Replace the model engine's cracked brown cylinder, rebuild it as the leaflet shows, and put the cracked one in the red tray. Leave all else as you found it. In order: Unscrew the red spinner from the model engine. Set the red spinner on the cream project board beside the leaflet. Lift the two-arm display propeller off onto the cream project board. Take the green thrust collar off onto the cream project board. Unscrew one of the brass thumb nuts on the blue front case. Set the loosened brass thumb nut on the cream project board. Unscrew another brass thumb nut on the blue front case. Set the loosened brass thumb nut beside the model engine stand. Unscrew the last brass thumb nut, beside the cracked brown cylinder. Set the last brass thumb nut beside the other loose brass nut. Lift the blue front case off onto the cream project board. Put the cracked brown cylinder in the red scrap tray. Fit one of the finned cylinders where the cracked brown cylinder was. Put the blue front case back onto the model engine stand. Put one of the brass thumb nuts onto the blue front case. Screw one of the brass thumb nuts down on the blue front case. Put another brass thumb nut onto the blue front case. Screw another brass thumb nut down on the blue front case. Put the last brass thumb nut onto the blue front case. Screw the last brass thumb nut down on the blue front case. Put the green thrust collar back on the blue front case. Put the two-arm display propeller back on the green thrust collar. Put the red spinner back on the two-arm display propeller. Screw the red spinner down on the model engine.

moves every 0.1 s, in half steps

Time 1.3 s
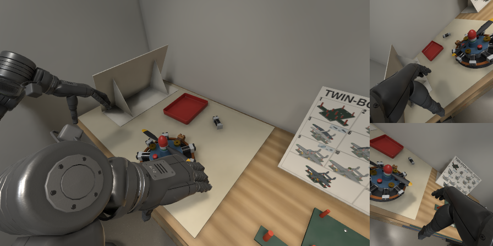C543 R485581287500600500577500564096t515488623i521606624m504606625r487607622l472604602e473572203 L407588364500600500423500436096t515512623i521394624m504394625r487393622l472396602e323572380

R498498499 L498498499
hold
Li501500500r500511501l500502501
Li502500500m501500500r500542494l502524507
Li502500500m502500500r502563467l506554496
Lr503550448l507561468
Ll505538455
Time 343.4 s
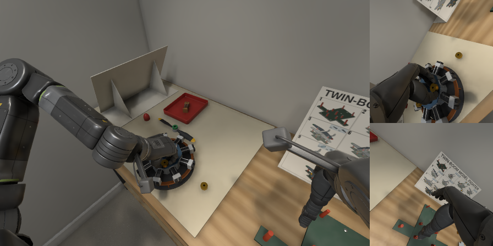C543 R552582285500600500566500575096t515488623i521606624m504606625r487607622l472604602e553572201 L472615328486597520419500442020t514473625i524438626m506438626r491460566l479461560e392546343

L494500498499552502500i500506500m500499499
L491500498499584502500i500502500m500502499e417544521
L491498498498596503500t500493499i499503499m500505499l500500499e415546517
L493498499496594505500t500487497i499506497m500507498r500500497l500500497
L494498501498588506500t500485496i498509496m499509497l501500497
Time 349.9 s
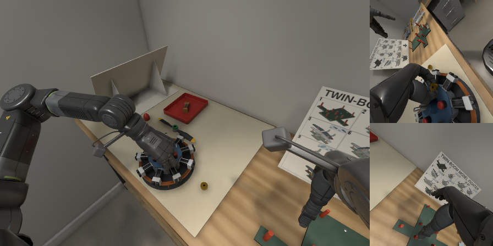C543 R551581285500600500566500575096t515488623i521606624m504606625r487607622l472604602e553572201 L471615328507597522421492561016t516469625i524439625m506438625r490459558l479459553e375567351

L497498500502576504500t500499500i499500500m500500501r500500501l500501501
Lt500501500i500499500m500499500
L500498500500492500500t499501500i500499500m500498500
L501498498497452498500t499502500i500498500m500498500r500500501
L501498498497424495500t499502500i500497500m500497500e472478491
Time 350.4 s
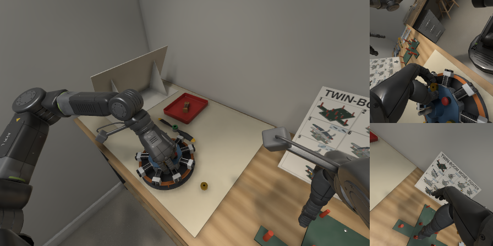C543 R551581286500600500566500575096t515488623i521606624m504606625r487607622l472604602e553572201 L471615328510597521433491574021t517472625i524436625m506435625r490459560l479460554e377570352

L500498497498412493500t499504499i500495500m500496500r500500502l500500502
L501498496499410492500t499503500i500495500r500500504l500500504
L501498496499412492500t499501500i500498500r500500504e503462490
L501498498502412491500t499500500l501501503
L503498500503408492500t499493500i499505500m500505500r500500503l501501502
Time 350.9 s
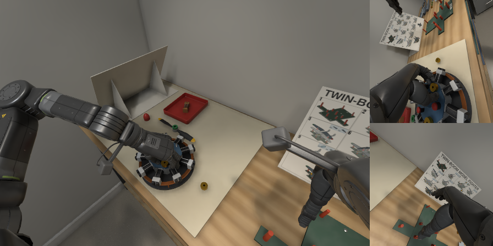C543 R551581286500600500566500575096t515488623i521606624m504606625r487607622l472604602e553572201 L471615328499597524400497508029t515475625i524431625m506432625r490460564l479461558e376561350

L503498500502400494500i500505500
L506496499501404496500t500494500i500505500m500505500l500500501e585450486
L504496498501420498500t500499500i500505500m500506500
L501496498501454498500i500505500m500505500
L500498497500502500500t502498499m500501500
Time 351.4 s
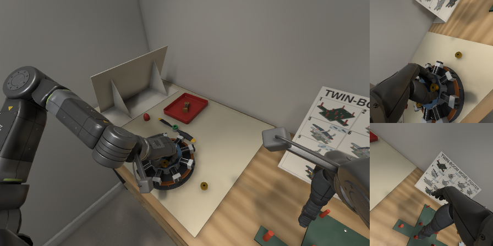C543 R551582286500600500566500575096t515488623i521606624m504606625r487607622l472604602e553572201 L472615328486597520418500443019t513472625i524438626m507438626r490460566l479461560e392552347

L495498496499548502500t503489497i499502499m500502498r500500499l500500499
L492498497498582503500t503483495i499503498m499504497r500500497l500500498e418540517
L492498497498596503500t503480495i499506498m499507497l501500497e413544513
L496498499498596503500t501483495i499508497r500500497e430542508
L497498500498592506500i498509497r500500497l501499497
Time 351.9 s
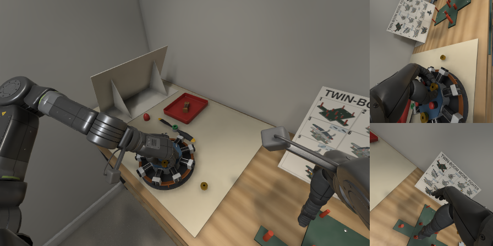C543 R551581286500600500566500575096t515488623i521606624m504606625r487607622l472604602e553572201 L471615328498597524400497502016t515469625i524437626m506438625r491460563l479461557e376560350

L498498499499588507500
L498498499499588507500r500500497l500500498
L497498500502590507500t500486496i499508498m500505498r499500497l500500498
L496498499502588507500t500491498i500505499m500503499r500500499
L496498499503574505500t500498500i500501500m500501500r500500501l500500501e534518509
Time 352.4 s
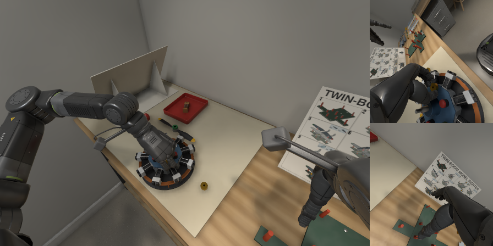C543 R551581286500600500566500575096t515488623i521606624m504606625r487607622l472604602e553572201 L471615328510597521430492571017t515470625i524437626m506439625r490460559l479460553e376569352

L498498499503548502500t500501500i500499500m500499500
L498498499502502501500t499501500m500498500
L498498499498458499500t499501500i500498500m500497500r500500501
L498498499498428496500t499502500i500497500m500497500e470474489
L500498497498414493500t500503499i500495499m500495500r500500502l501500501
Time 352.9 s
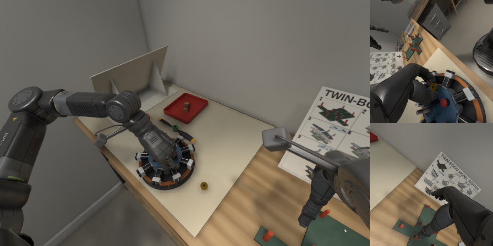C543 R551581286500600500566500575096t515488623i521606624m504606625r487607622l472604602e553572201 L471615328508597521425492566022t515473625i524435626m506436625r491460561l479461555e376568352

L501498496499412492500i500497500l500500502
L502498497499412492500r500500502
L502498497502412491500m501498500r500500502l500500502
L501498498503408492500t500495500i500504500m501504500r499500503l500500503e541452489
L503496500502402494500i500506500
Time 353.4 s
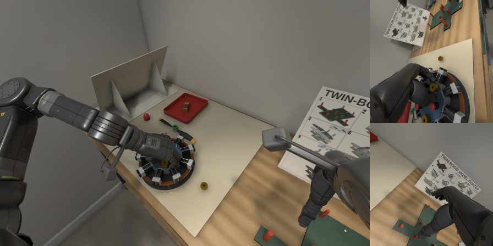C543 R551581286500600500566500575096t515488623i521606624m504606625r487607622l472604602e553572201 L471615328497597524400498495027t515474624i524432626m506433625r490460564l479461558e378559349

L504496501501400496500i500506500m500505500r500500502
L504498498502416497500t500501500i500506500m500505500
L503498500503440500500t501500500i500502500m500501500e566468484
L500498500500468500500t501493499i499503499m500502499r500500499l501500499
Lt502487497i499503498m499504498r500500497l501500497
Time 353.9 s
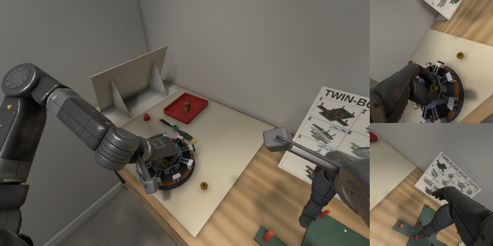C543 R552582285500600500566500575096t515488623i521606624m504606625r487607622l472604602e553572201 L472615328485597519421500439020t514473625i524438626m507437626r490460566l478461560e394550346

L496498499t502490498m500503499
Lt502490497m500503498r500500497l501500497
Li499505499r500500497l500500498
L498498499500516500500r500500497l500500498
L497498498500536500500r500500497l500500498
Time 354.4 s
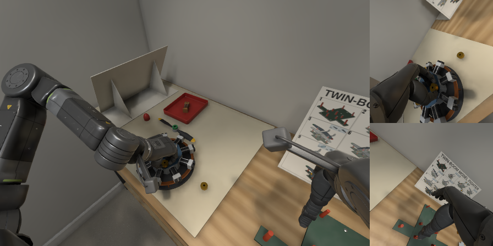C543 R552581285500600500566500575096t515488623i521606624m504606625r487607622l472604602e553572201 L472615328485597519420500440018t515471624i524438625m506438625r490460561l479461555e393550346

L494498498500566500500r500500497l500499498
L494498498499590502500e415540514
L494498498498598503500r500499498l500499498
L494498498498594506500t500489497i499506498m500504499l500499498
L496498499498590506500t500488497i499507498m500505499r499499498
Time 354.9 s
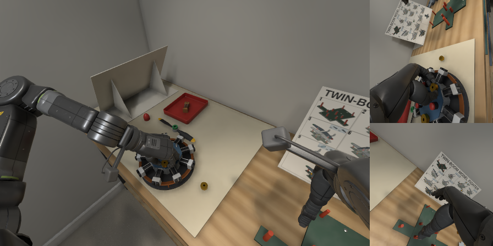C543 R551581286500600500566500575096t515488623i521606624m504606625r487607622l472604602e553572201 L471615328499597523400497507018t516470624i524437626m506438625r491459558l478459552e376560349

L496498499499586507500t500487496i499508497m500505498r499499499l500499499
L497498500501590508500e506546515
L496498499504594508500t500490498i499506499m500503499
L496498499503586505500t500496499i499502500m500501500
L496498499502570504500t499500500i499500500m500500501
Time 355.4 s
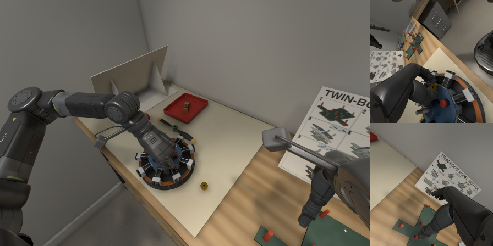C543 R551581286500600500566500575096t515488623i521606624m504606625r487607622l472604602e553572201 L471615328510597521433491574018t516471624i524437626m506438625r490459557l478458551e377570352

L498498499502530501500t500501500i500499500m500499500
L498500499500484500500t499501500i500498500m500498500
L498500499500444497500t500502500i500498500m500497500
L498498499499420494500t500503500i500497500m500496500e470474489
L501496498499412492500i500497500r500500501l500501501
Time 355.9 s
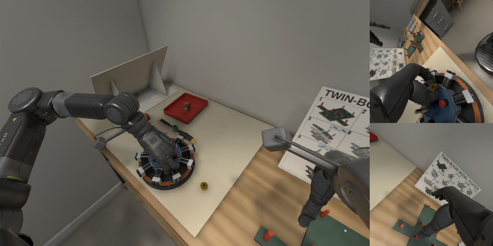C543 R551581286500600500566500575096t515488623i521606624m504606625r487607622l472604602e553572201 L471615328507597522421492561024t516474624i524434626m506435625r490459557l478458551e375569352

L502496497499412492500t500501500i500497500m500497500r500500503l500502504
L502500497499412492500r500501504l500501504
L502498497501412493500t499499500i500502499m500500501r500501507l501502507e529460492
L502498497502408494500t499494500i500507499m500505500r500501507l501501505
L503496500502400494500i500506500
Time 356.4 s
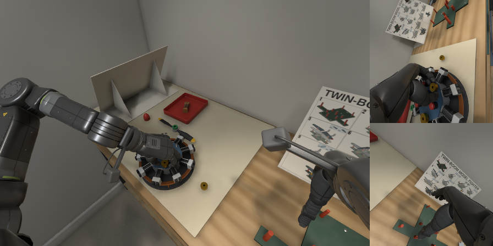C543 R551582286500600500566500575096t515488623i521606624m504606625r487607622l472604602e553572201 L471615328495597523401498488024t515473624i524435625m506434626r490460564l478461559e379560350

L503496500504406495500t500495500i500504500m500506500r500500502e586450484
L503496500502424497500t501501500i500499500m500502500
L500496500500464500500t501495498i499502499m500503498r500500499
L498500499499510502500t502489497i499504499m500504498r500500497l501500498
L494500498499556502500t501491498m500503498
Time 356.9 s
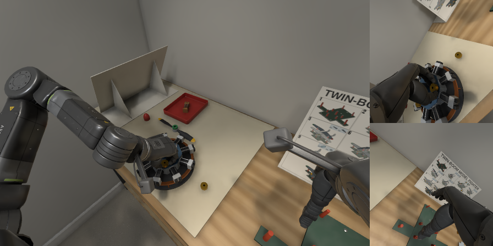C543 R552582285500600500566500575096t515488623i521606624m504606625r487607622l472604602e553572201 L472615328486597520416500446019t515471624i523438625m506437625r490460565l479461559e391553347

L492498497499588502500i500502499r500500497l501500497e414542516
L493498499498598503500t500492498i500502499r500500497e414546511
L494498501498596503500t499491498i500504499m500505498r500500497l501500497
L497498500498590506500t499490497i499505499m499506498r500500497
L497498500498588506500t499489497i499506499m499507498r500500497l500500498
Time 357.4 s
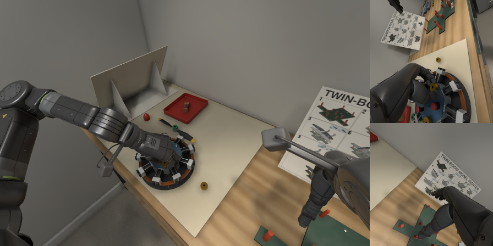C543 R551581286500600500566500575096t515488623i521606624m504606625r487607622l472604602e553572201 L471615328501597524402496521017t516469624i524438625m506437625r490460561l479461555e374564350

L497498500499588507500t499487496i499506498r500499497l500500498
L497498500501590508500l500499498e519526512
L497498500502586507500t499494498i499503499m500503499r500500499l500500499
L497498500502574504500t500501500i500500501m501500500r500501502l500500501
L498498499i500499500m500499500
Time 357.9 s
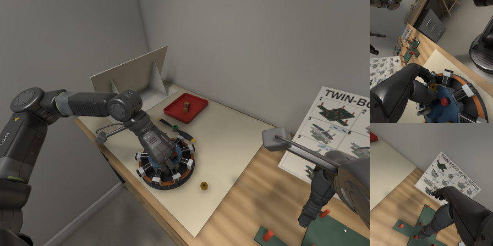C543 R551581286500600500566500575096t515488623i521606624m504606625r487607622l472604602e553572201 L471615328511597521437491577018t517470624i524438625m506437625r490460558l479460553e378571353

L498498499499492502500t499501500i500498500m500498500e498494499
L500498497498450499500t499502500m500497500e482480494
L500498497497424495500t499503500i500497500m500497500
L500498497498412493500i500497500m500497500
L501498498499412492500t500501500i500498500e487462487
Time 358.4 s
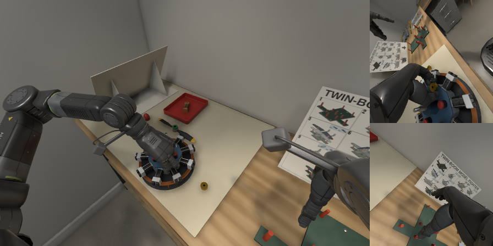C543 R551581285500600500566500575096t515488623i521606624m504606625r487607622l472604602e553572201 L471615328505597522414493551025t516474624i524434625m506433625r490461560l479461554e374567351

L502498497499412492500i500498500r500500502l500500502
L502498497500412490500t499500500r500499504l501501503
L502498497502408491500t499495500i500505500m500505500r500499506l500500505
L503498500502398494500i500505500l500500504
L504496501502404497500t500495500i500505500m501505500e590446482
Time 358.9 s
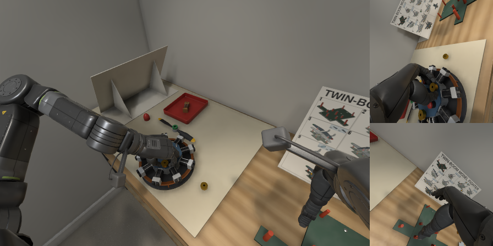C543 R551581286500600500566500575096t515488623i521606624m504606625r487607622l472604602e553572201 L471615328493597523404499474020t515471624i524436626m506436625r491460566l479461559e382557349

L504496498501420498500t500501500i500503500m501505500
L501496498500456500500i499500500m500505500
L498498499500502500500t501495499i499502499m500501499
L494498498499548502500t501489498i499504499m499504498r500500498l500500499
L491500498499582502500t501483496i500506498m499506497r500500497l501500497
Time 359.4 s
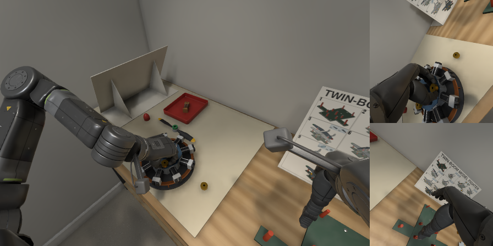C543 R552582285500600500566500575096t515488623i521606624m504606625r487607622l472604602e553572201 L472615328489597521411500454018t515471625i523439625m506438626r490460566l478461559e388553348

L493498499498596503500i500506498m500507497e412546515
L494498501499596504500i499507498m500508497r500500497l501499497
L496498502498592506500r500500497
L496498502498588506500l500500498
L496498502499590507500t499486496r499500497l500500498
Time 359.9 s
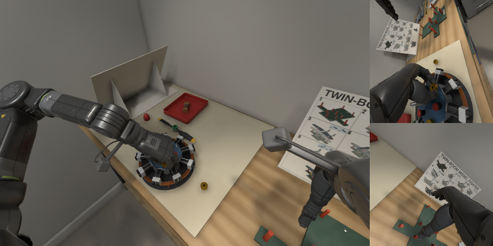C543 R551581285500600500566500575096t515488623i521606624m504606625r487607622l472604602e553572201 L471615328503597523405495532016t516470625i524439625m506438626r491460561l479460555e374564350

L497500500501594508500e522548515
L499500502502590507500t499492498i499504499m500504498r500500499
L499498502501576506500t500499500i500501500m500501500r501500501l500500501
L499498502500554503500t500501500i500499500m500499500
Lt499501500i500498500m500498500r500500501
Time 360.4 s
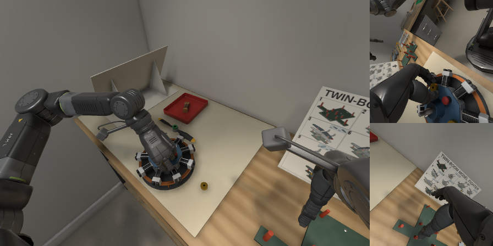C543 R551581286500600500566500575096t515488623i521606624m504606625r487607622l472604602e553572201 L471615328513597519447490584019t518472625i524438625m506438626r491460560l479460554e379572353

L498498499500508500500t498501500i500498500m500497500
L498498499t499502499i500498499m500497500
Lt499504499i500495500m500495500r500500502l500500502
Lt499503499i500496500l501501502
L498498499500498500500t499501500r500500502l501501503
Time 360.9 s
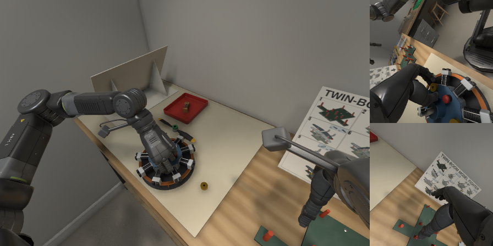C543 R551581286500600500566500575096t515488623i521606624m504606625r487607622l472604602e553572201 L471615328513597519450490586027t516475624i524433625m506433625r491460562l479460556e380573353

L498498499500482500500r499500502
L500498497498460499500t499499500r499500502l500500502e481486495
L500498497498434496500r500500502
L500498497498416493500r500500502l500500501
L500498497499410492500l500500501
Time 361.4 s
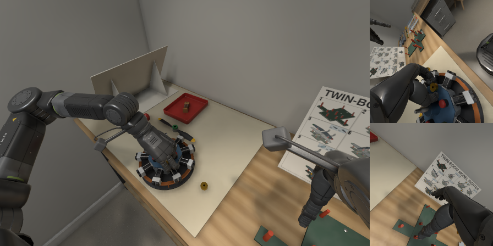C543 R551581285500600500566500575096t515488623i521606624m504606625r487607622l472604602e553572201 L471615328507597522419492559028t515475624i524432625m506431625r490460565l479461559e375569352

L500498497499412492500e493464489
L502498497499412492500
L502496497501412493500t500499500i500501500m500502500
L504498498502406494500t500495500i500504500m500505500
L504496501502398494500m500505500e584450487
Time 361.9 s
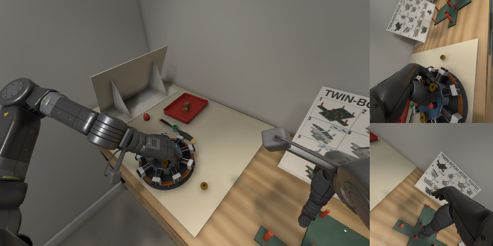C543 R551581286500600500566500575096t515488623i521606624m504606625r487607622l472604602e553572201 L471615328494597523401498484025t515473624i524433625m506433625r490460566l479461560e380560350

L503498500502410497500t500496500i500505500m500505500
L503496500501430498500t500501500i500505500m500505500
L501498498500476500500i500505500m500505500
L497498498500520500500t501497499i500500499m500501499
L491498498499564502500t501490498i499501499m500502498r500499499l500500499e433524511
